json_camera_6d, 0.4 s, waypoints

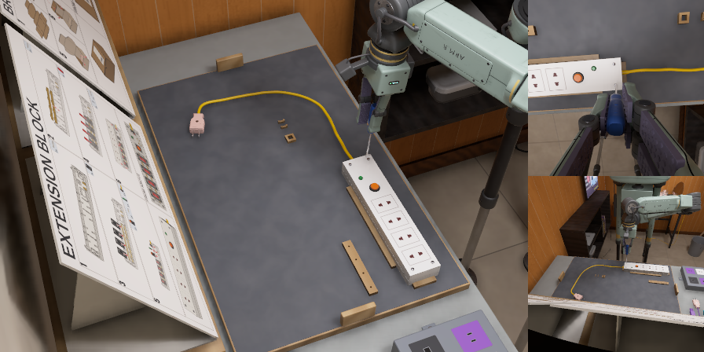R 194 -102 1349, -6 67 74, -27 -72 64, 14. Base. Camera 1124, -2 -65 -76
{"arm": {"position": [0.194, -0.102, 1.349], "rotation": [-0.961, 0.159, -0.225, -0.268, -0.723, 0.636], "gripper": 0.014}, "base": [0.000, 0.000, 0.000]}

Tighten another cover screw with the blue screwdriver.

{"arm": {"position": [0.194, -0.100, 1.350], "rotation": [-0.561, 0.577, -0.594, -0.828, -0.408, 0.385], "gripper": 0.005}, "base": [0.000, 0.000, 0.000]}
